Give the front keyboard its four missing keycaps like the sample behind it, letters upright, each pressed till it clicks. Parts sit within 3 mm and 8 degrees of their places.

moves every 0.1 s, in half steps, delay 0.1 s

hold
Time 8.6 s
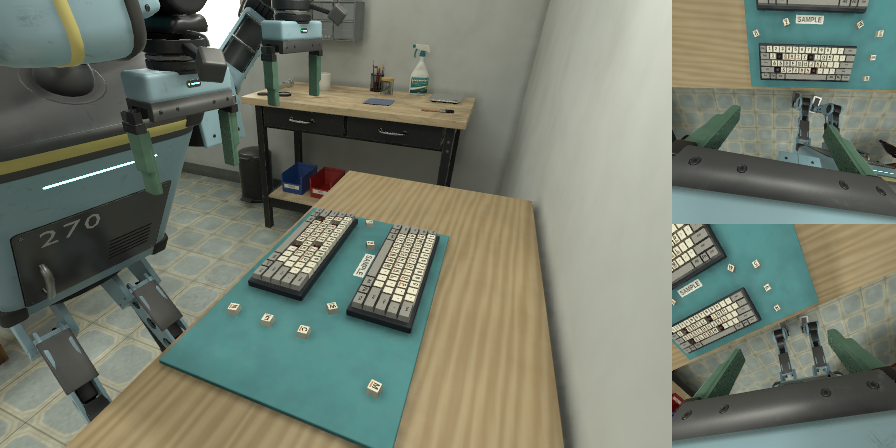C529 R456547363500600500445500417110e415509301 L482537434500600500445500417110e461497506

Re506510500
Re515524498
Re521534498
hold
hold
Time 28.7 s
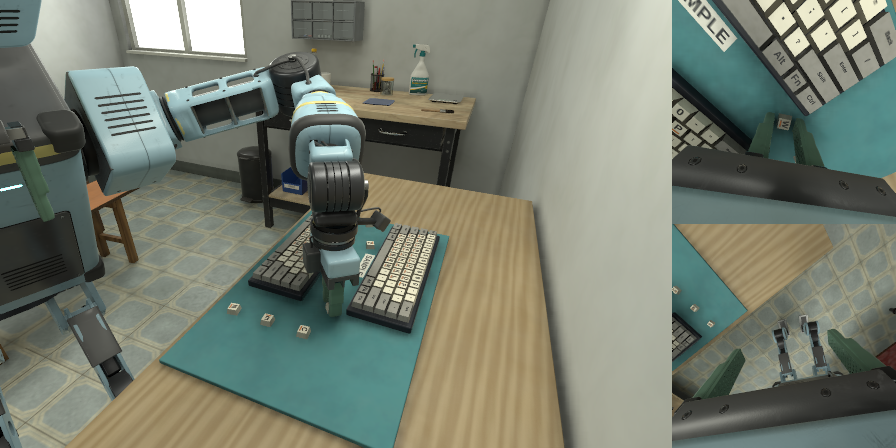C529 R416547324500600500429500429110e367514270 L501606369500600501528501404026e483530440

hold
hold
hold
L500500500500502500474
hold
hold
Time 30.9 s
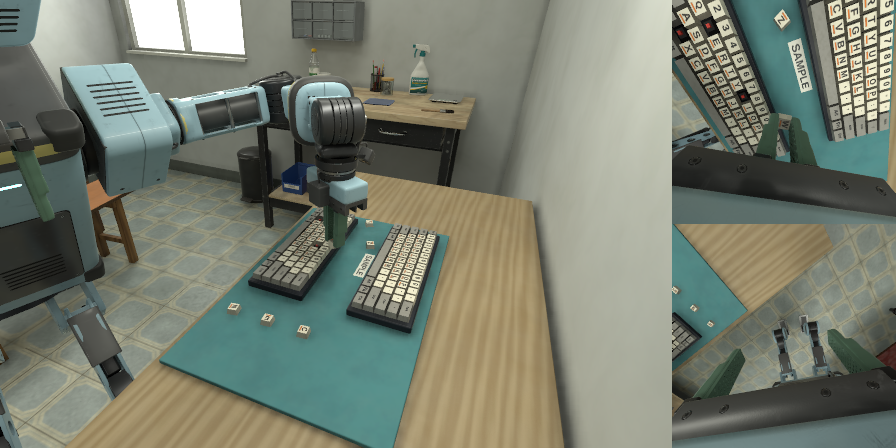C529 R416547324500600500429500429110e367514270 L502591397500600500563500422015e473542465

L503502605502456499500
L502506601502456499500e449584539
L500508592502460501500e450556535
L500514577502466501500e456530531
L502518559502474501500e463514527
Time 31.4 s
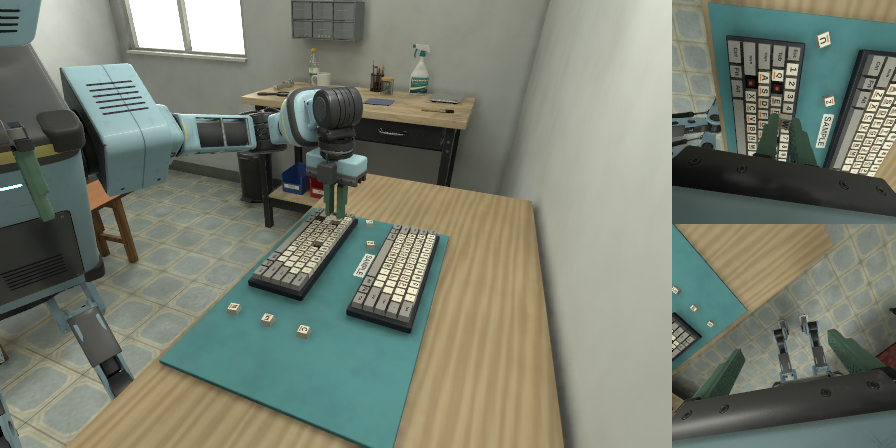C529 R416547324500600500429500429110e367514270 L502592422500600499588500452015e459566478

L502520536502484501500e477508516
L501518517502490499500e487502509
L501510504e491496508
L500504500e498502501
Le500502500
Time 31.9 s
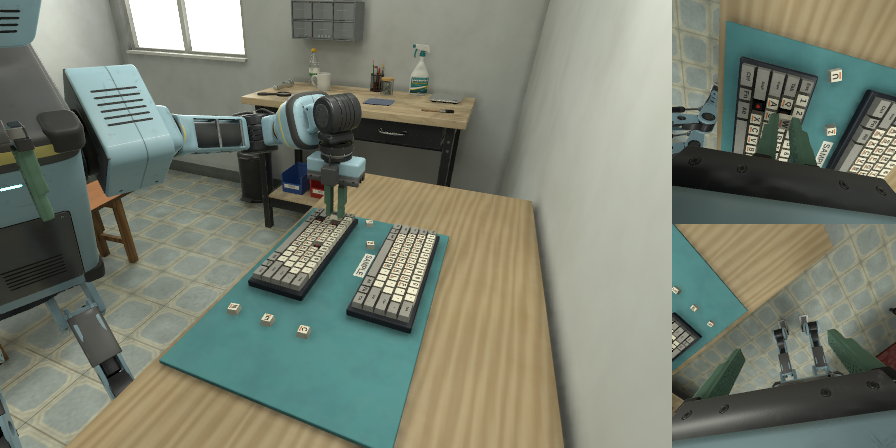C529 R416547324500600500429500429110e367514270 L502596429500600501593500463015e453567482

hold
hold
L500510500
L500518500500502500500e494496505
L500518500e494492507
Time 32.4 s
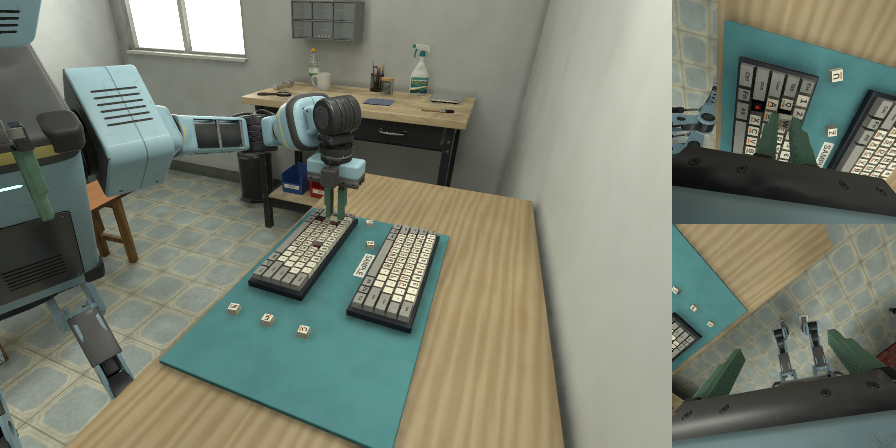C529 R416547324500600500429500429110e367514270 L502598429500600501593500462015e452568482

L501514498e497494503
L501510498e497496503
L500506500
hold
hold
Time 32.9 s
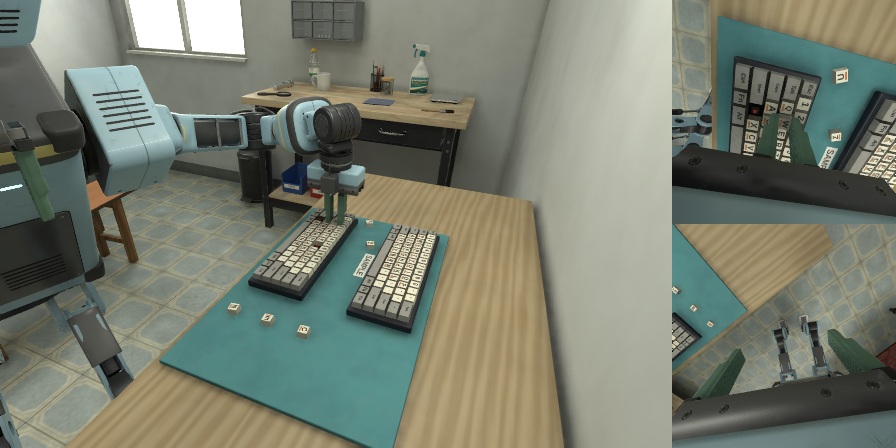C529 R416547324500600500429500429110e367514270 L502601429500600501592500462015e451566483

L500500500500500500510
L500500500500500500508
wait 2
L500498500
L500492500
L500486500
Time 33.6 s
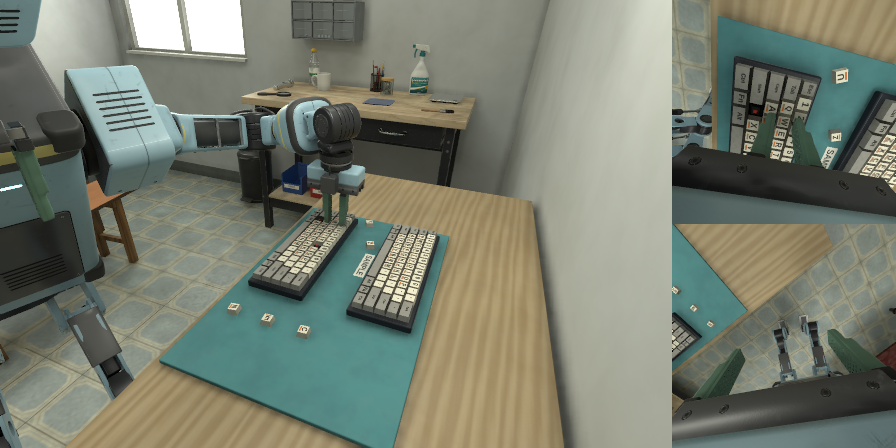C529 R416547324500600500429500429110e367514270 L502601429500600501592500462023e451566483

L500490500
hold
hold
L500502500500500500477
L500504500
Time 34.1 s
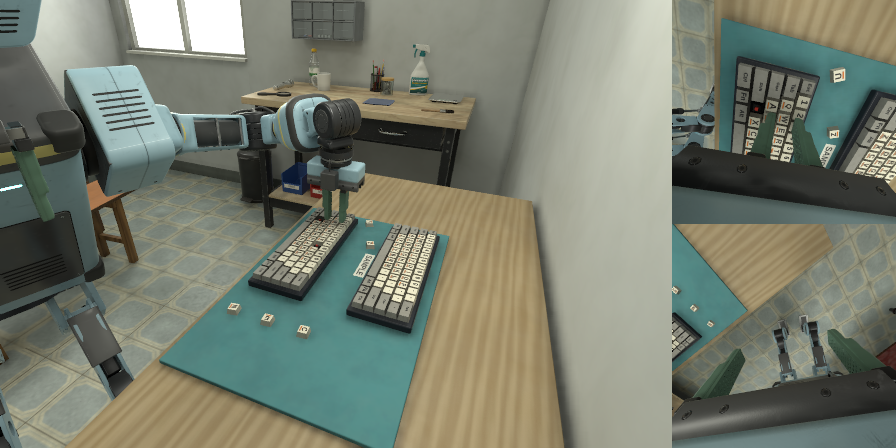C529 R416547324500600500429500429110e367514270 L502599429500600501592500462023e452566483

L500508500
L500512500
L500516500
L500518500
L500520500
